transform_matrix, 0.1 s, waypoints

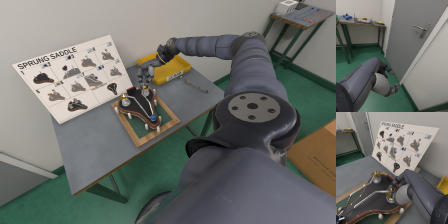R 532 -392 926, -18 55 -82, 95 30 0, 0, tips 7 42 121, 17 60 126, 6 45 63, -10 41 57, -22 42 51. L 535 303 931, 68 -31 -67, -41 -91 0, 19, tips 15 -23 125, 15 -70 125, 7 -44 74, -10 -41 66, -21 -39 60. Base. Head -50 53. Camera 96 -56 1417, 38 -46 -80, -77 -64 0
right matrix: -0.245 0.953 -0.176 0.532 0.782 0.302 0.546 -0.392 0.573 -0.004 -0.819 0.926; gripper: 0.000; thumb: 0.007 0.042 0.121; index: 0.017 0.060 0.126; middle: 0.006 0.045 0.063; ring: -0.010 0.041 0.057; little: -0.022 0.042 0.051
left matrix: 0.606 -0.415 0.678 0.535 -0.276 -0.910 -0.310 0.303 0.746 0.001 -0.666 0.931; gripper: 0.019; thumb: 0.015 -0.023 0.125; index: 0.015 -0.070 0.125; middle: 0.007 -0.044 0.074; ring: -0.010 -0.041 0.066; little: -0.021 -0.039 0.060
base: 0.000 0.000 0.000
head: -0.873 0.934

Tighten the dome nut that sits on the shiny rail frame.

right matrix: -0.071 0.996 -0.050 0.534 0.820 0.087 0.566 -0.396 0.568 -0.001 -0.823 0.926; thumb: 0.026 0.079 0.098; index: 0.027 0.010 0.090; ring: -0.010 0.042 0.056; little: -0.021 0.041 0.051
left matrix: 0.603 -0.424 0.675 0.535 -0.282 -0.906 -0.316 0.303 0.746 0.000 -0.666 0.931; thumb: 0.015 -0.024 0.125; index: 0.014 -0.070 0.125
head: -0.871 0.934
